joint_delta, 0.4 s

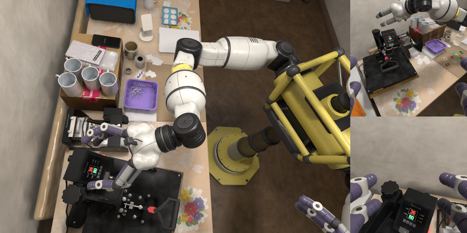R joints 93 21 -67 83 -150 87 -28, 1034 -191 480, 88 -16 -44, -19 -98 -1, 124, tips 29 -75 234, 29 74 234, -29 74 234, -29 -74 234. L joints 75 50 -16 116 -76 88 -87, 597 274 599, 44 -76 -47, -88 -47 -5, 202, tips 29 117 235, 29 -117 234, -29 -117 234, -29 117 234. Torso joints 534. Camera 954 -25 1245, -29 -25 -92, -89 43 16

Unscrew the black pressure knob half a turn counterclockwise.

R570397342306524444601501t500500500i500500500m500500500r500500500 L496501503504500496500500 T503
